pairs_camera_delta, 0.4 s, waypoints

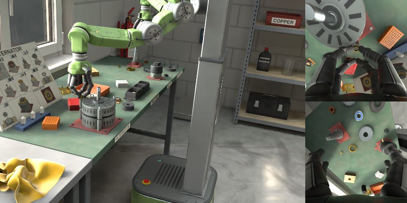R -57 -441 2183, -8 93 36, 68 31 -66, 126, tips 19 -83 141, 18 82 142, -18 83 142, -18 -83 141. L -308 -33 1422, -8 93 36, -83 14 -54, 7, tips 18 11 146, 18 -12 146, -18 -5 146, -18 5 145. Base. Camera 614, 8 -93 -36

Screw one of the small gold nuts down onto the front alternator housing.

R: position x=+0 y=+0 z=+0 thumb thumb_x=+0 thumb_y=-1 thumb_z=+0 index index_x=+0 index_y=+0 index_z=+0 middle middle_x=+0 middle_y=+1 middle_z=+0 ring ring_x=+0 ring_y=-1 ring_z=+0 | L: position x=+4 y=-1 z=+2 rotation rx=-1.1 ry=+13.4 rz=+5.1 grip=-7 thumb thumb_x=+0 thumb_y=-10 thumb_z=-4 index index_x=+0 index_y=+15 index_z=-6 middle middle_x=+0 middle_y=+13 middle_z=-6 ring ring_x=+0 ring_y=-13 ring_z=-6 | base forward=+0 left=+0 turn_left=+0.0
